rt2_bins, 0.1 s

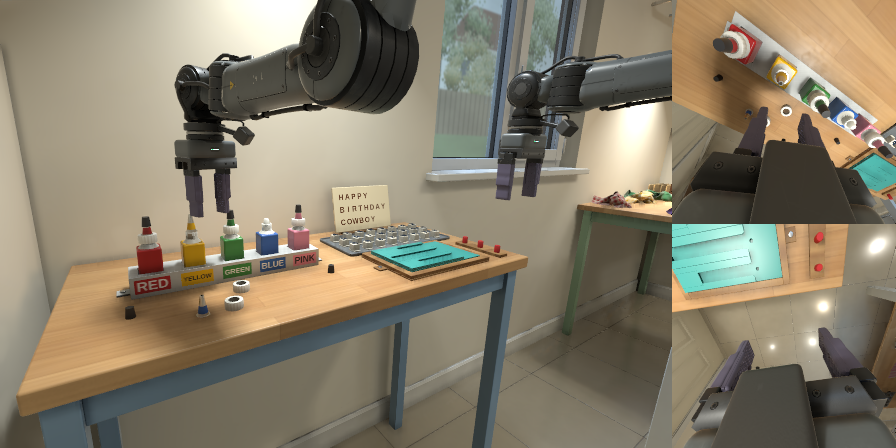R 219 -250 180, 0 0 -100, 0 -100 0, 94. L 479 333 154, 0 0 -100, 35 -94 0, 45. Base. Camera -165 485 269, 81 -55 -22, -56 -83 2

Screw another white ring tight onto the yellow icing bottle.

0 128 128 128 128 128 128 0 121 123 119 128 128 169 133 128 128 128
